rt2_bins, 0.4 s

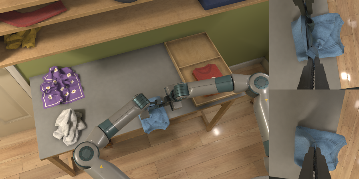R 656 28 951, 26 13 -96, -97 0 -26, 4. L 657 163 952, 25 -15 -96, -97 0 -26, 4. Base. Camera 134 369 2191, 47 -14 -87, -30 -95 -1

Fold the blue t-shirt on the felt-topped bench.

0 128 128 128 128 128 128 255 128 128 128 128 128 128 255 129 128 128
